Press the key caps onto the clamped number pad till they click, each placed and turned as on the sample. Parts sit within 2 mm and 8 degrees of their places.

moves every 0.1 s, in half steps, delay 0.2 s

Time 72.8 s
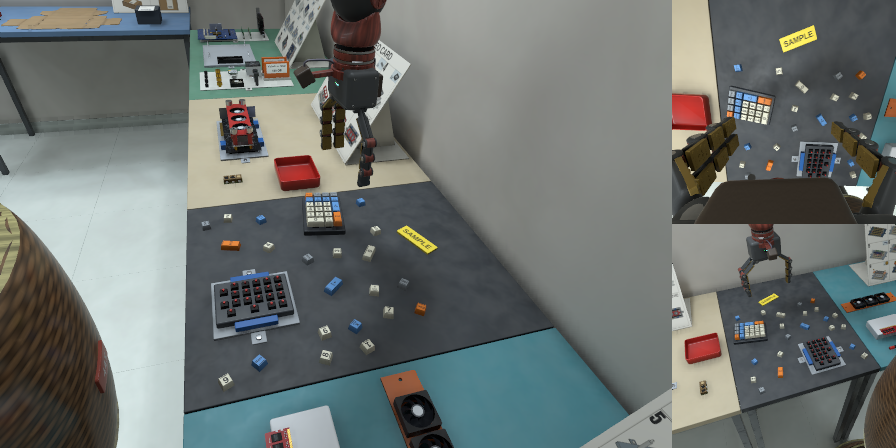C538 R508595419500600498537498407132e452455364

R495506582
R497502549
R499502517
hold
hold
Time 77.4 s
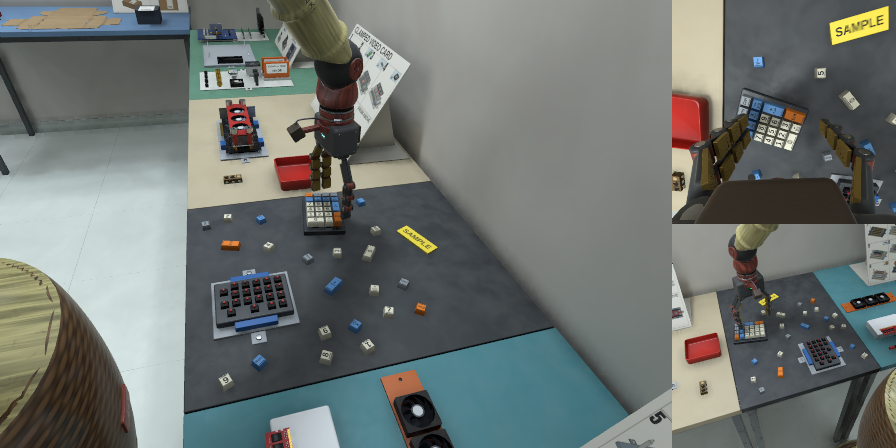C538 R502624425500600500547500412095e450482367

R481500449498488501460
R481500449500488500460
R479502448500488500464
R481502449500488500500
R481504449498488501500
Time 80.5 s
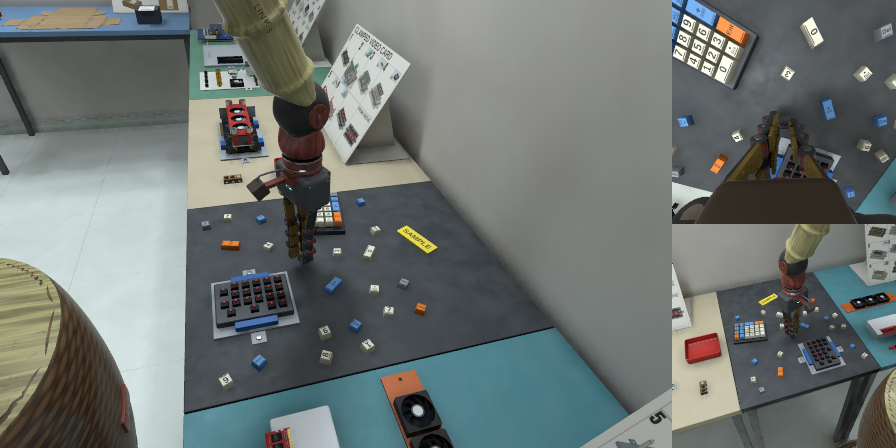C538 R488627388501600500556500417014e444470349

R469492413499544503500
R477506436498532501500
R486510463498518501500
R492506484
hold
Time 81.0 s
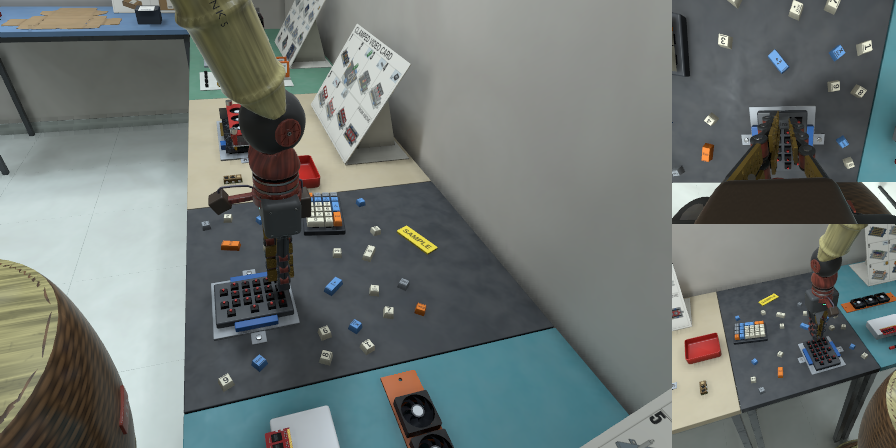C538 R482626370500600500528500404014e441464340

hold
hold
R499498498501500497510
R501500497501500497509
R501500497500500500500
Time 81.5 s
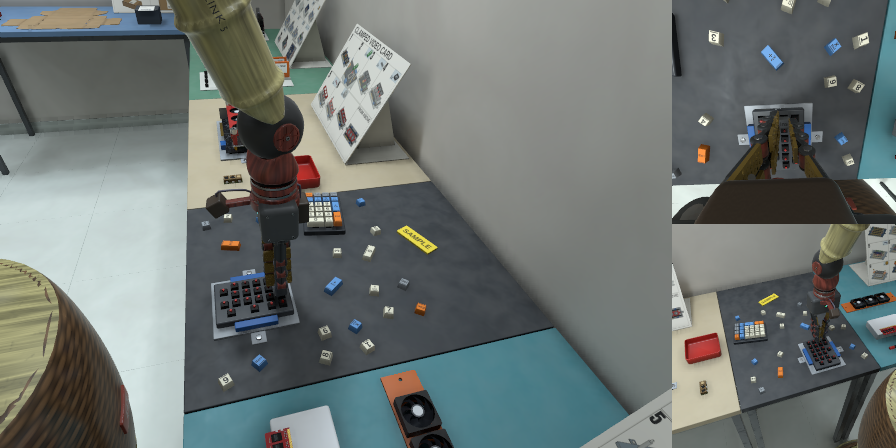C538 R481626369500600500527500404014e441464340

hold
hold
hold
hold
hold
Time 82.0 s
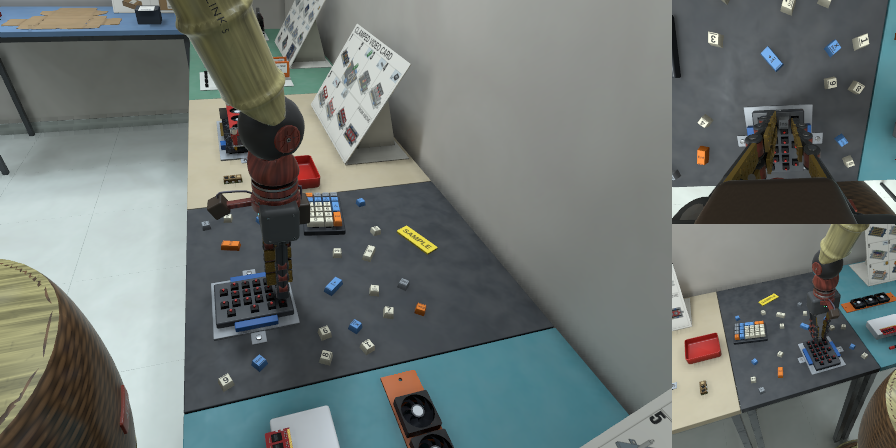C538 R482627369500600500527500404023e442465340

hold
R497490499500500500485
R497486497
R497488497
hold
R499500498
R499506498
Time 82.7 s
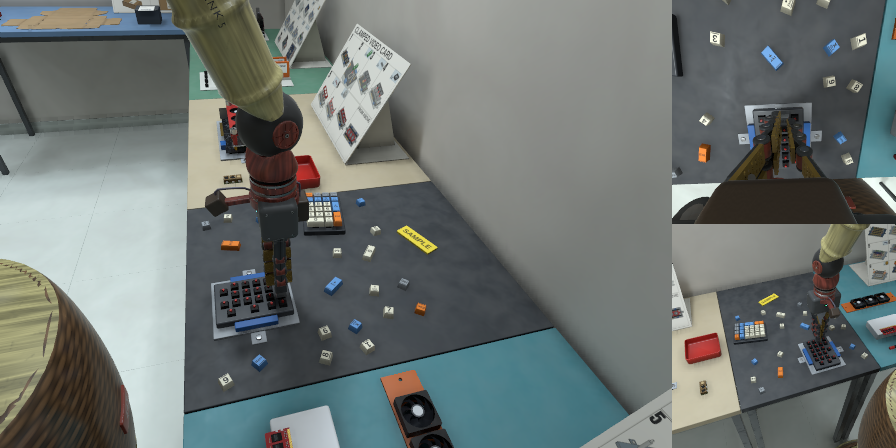C538 R481625369500600500527500404006e441464339

R499516498
R499524498
R499518498
hold
hold
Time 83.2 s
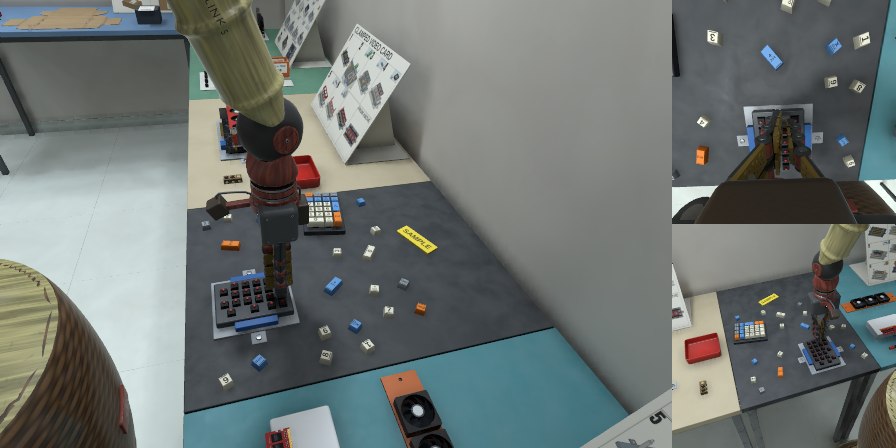C538 R481627369500600500527500404006e442465340

R501500496500500500525
R506484492500498500500
R522472478502494499500
R536468463502490499500
R549480450500486500500
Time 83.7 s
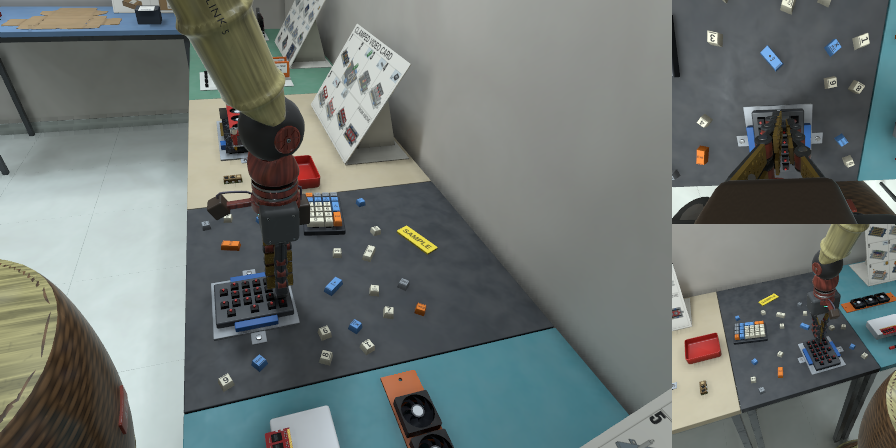C538 R483626369500600499528500404006e442464338

R559498449499484498500
R562524450499484498500
R558540453499486498500
R541542463498490501500
R522530478
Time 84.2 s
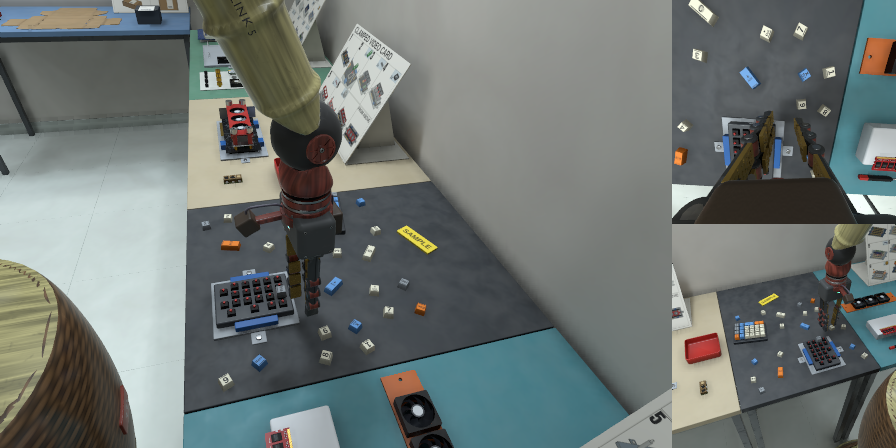C538 R496626357500600501540501408031e451467332

R507514489499498498500
hold
hold
R499498498
hold
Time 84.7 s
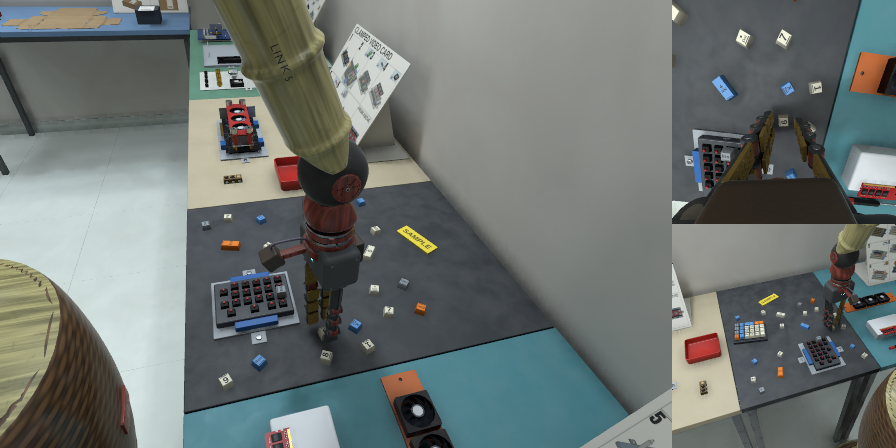C538 R501632353500600500543500410031e455470332

hold
hold
R497498499
hold
hold
hold
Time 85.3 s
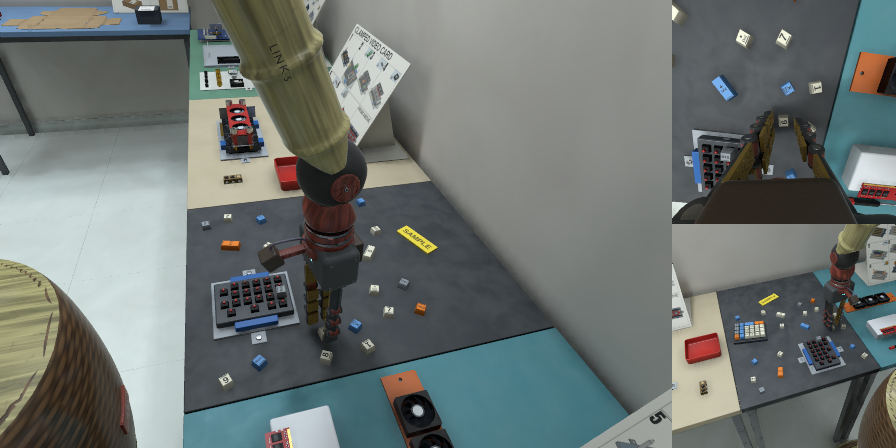C538 R501632354500600500543500410031e455471332

R499506498500500500479
R501512497
R499512498
hold
hold
hold
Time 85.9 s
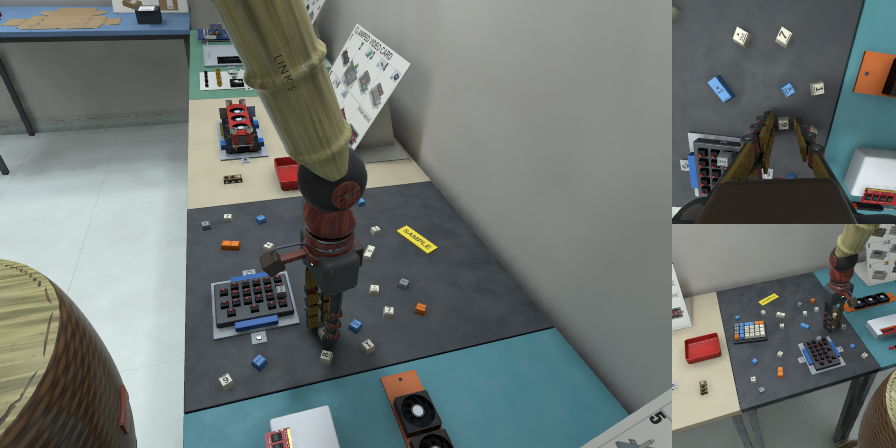C538 R501635354500600500543500410029e456472333

hold
R499496498500498500500
R497492499500496500500
R492484501500490500495
R473468509500466500500
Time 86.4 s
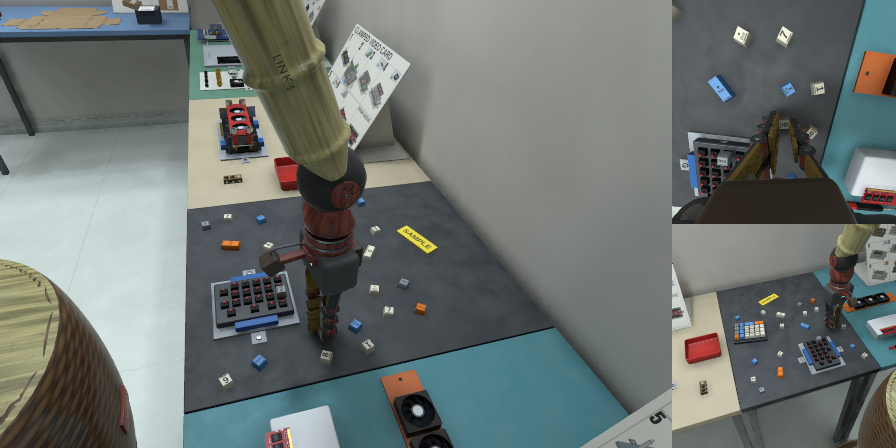C538 R501634354500600500544500410014e456472333

R456456519500438500500
R439450526500418500500
R432452529500408500500
R428460530501402502500
R430474529501400502500
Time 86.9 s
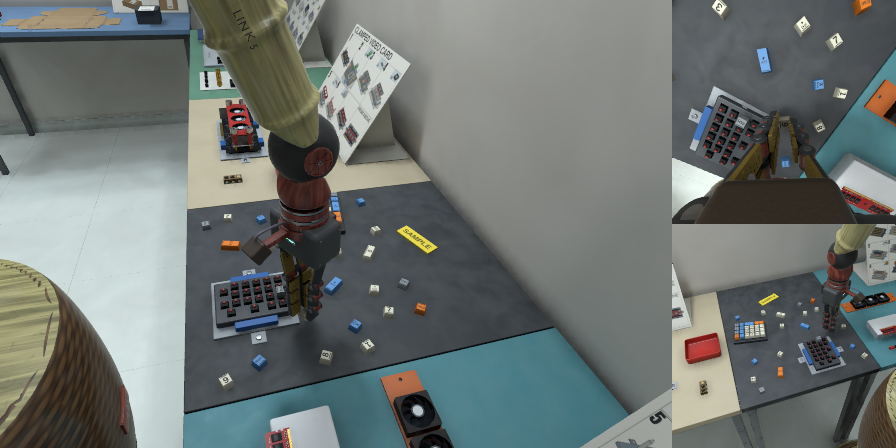C538 R489624359501600500584499446014e444464333

R432496529499404503500
R435518528499412503500
R452526520501436502500
R472522509503462501500
R490510501503484501500
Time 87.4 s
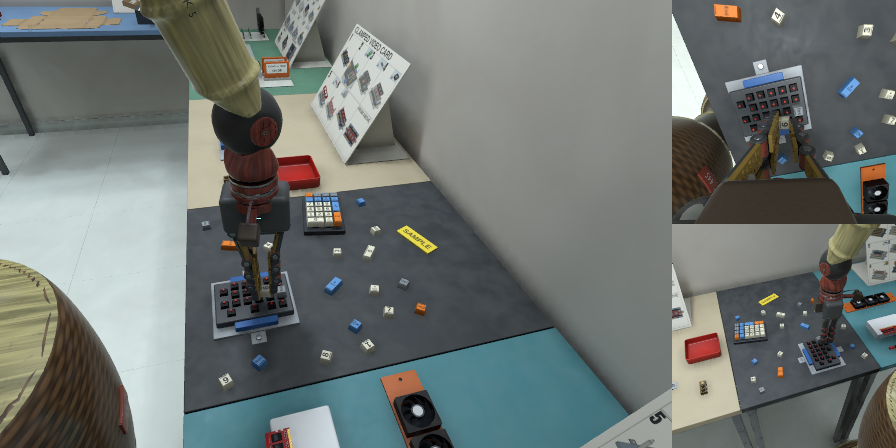C538 R473625366500600499598500520014e436462338

R497502497
hold
hold
R499498498500500500510
R499498496500500500509
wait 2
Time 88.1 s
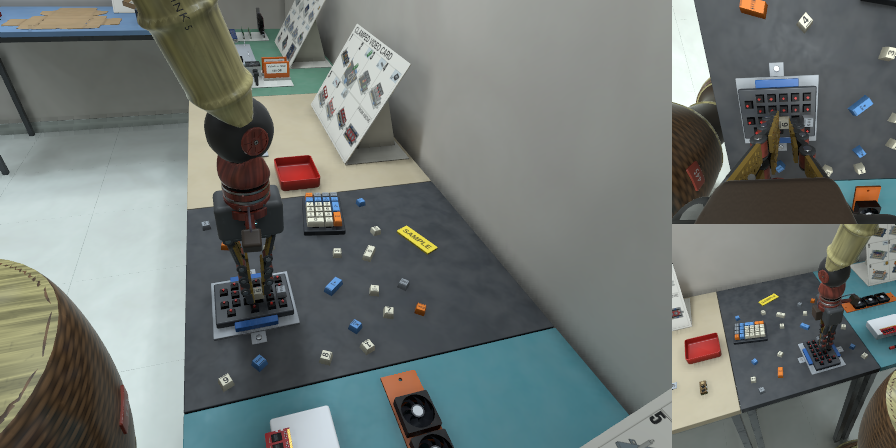C538 R472627367500600500596500528014e437463339

hold
hold
hold
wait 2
R500492500500500500484
R500486500
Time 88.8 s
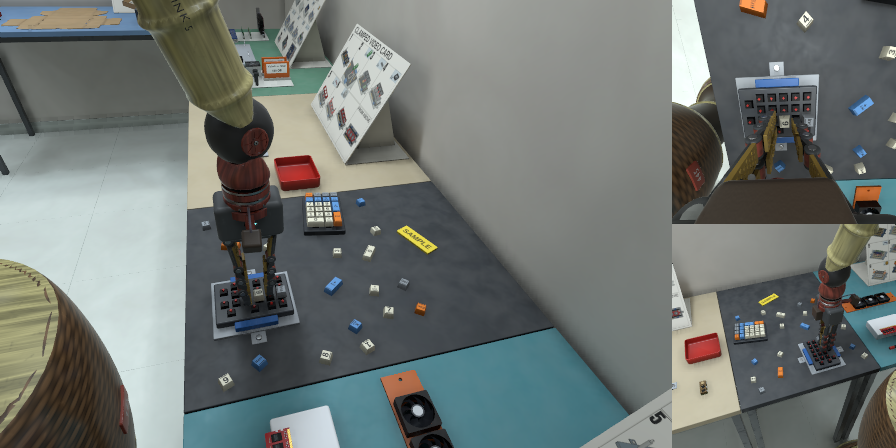C538 R472627366500600500596500527023e437463339

hold
hold
R499502498
R501506497
R499516498
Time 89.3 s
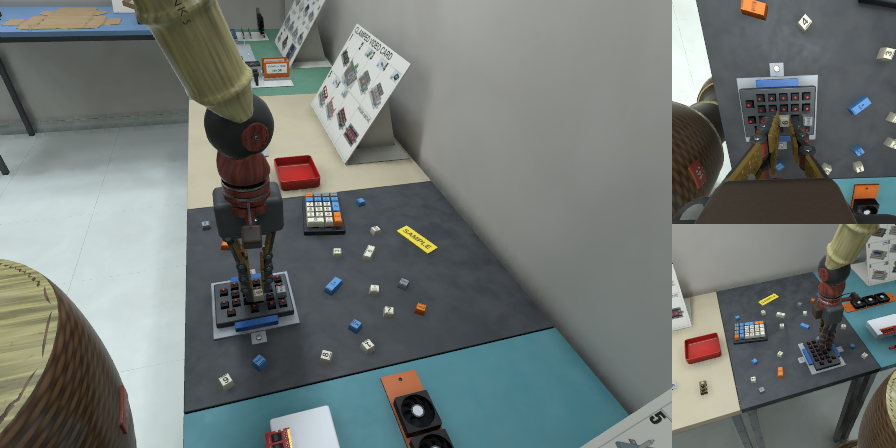C538 R472626367500600500596501527007e436462338

R499522498
R497518497
hold
hold
R498500494500500500525
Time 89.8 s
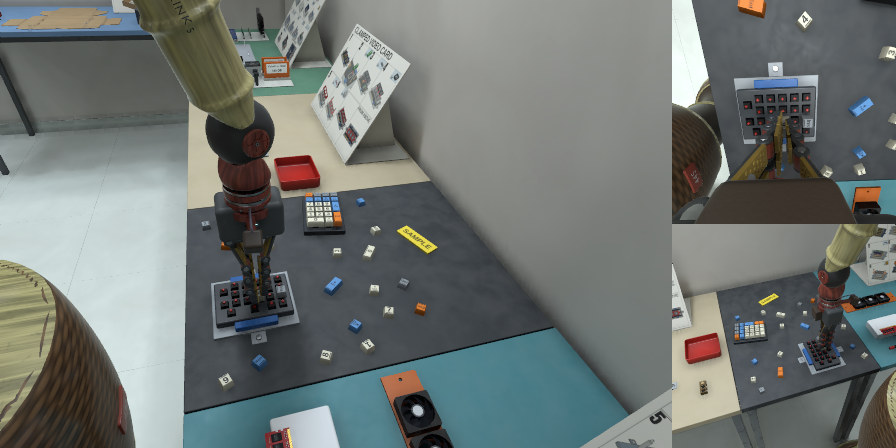C538 R473627367500600500596500527004e438463339

R500484487500494500500
R503476465500478500500
R505474439501462497500
R507490418501450497500
R509508411500444500500
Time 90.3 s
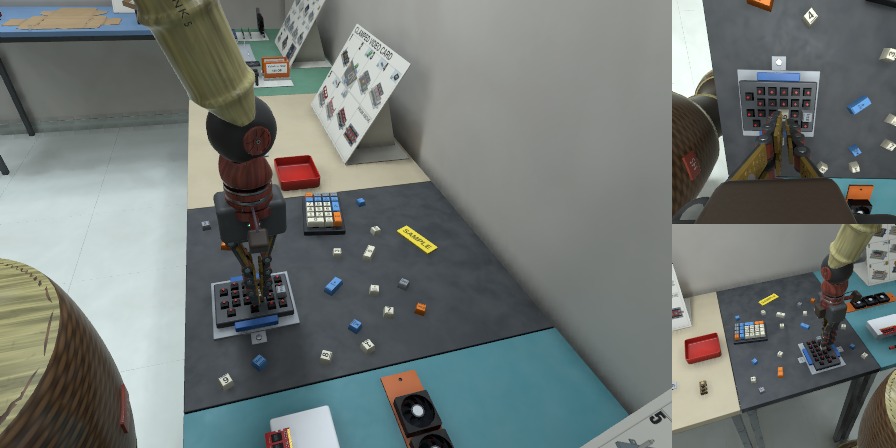C538 R474624361500600500591500540006e436460334

R511524412498442501500
R511530418497444499500
R507532439497460499500
R502526461497476499500
R501516483
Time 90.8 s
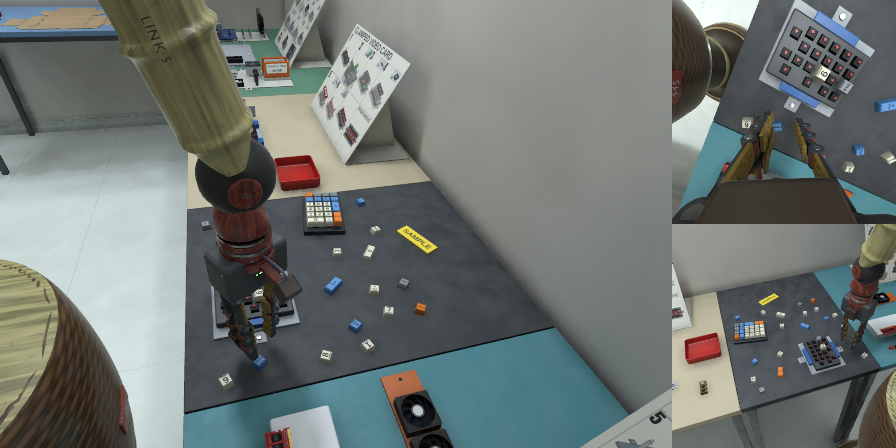C538 R476630341500600501564500577031e442463326

hold
R499498498500500500500
hold
hold
hold
